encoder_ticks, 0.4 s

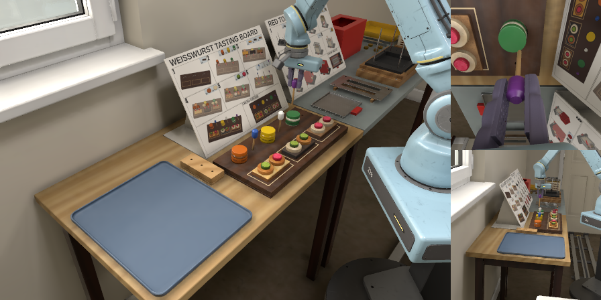R joints 35 32 -21 114 8 44 39, 345 -355 155, 1 1 -100, 86 -51 0, 17. Torso joints 504. Camera 586 703 647, -3 -82 -57, -100 3 0
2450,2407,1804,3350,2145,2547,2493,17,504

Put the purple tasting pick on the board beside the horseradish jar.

2547,2468,1826,3361,2206,2471,2431,10,504
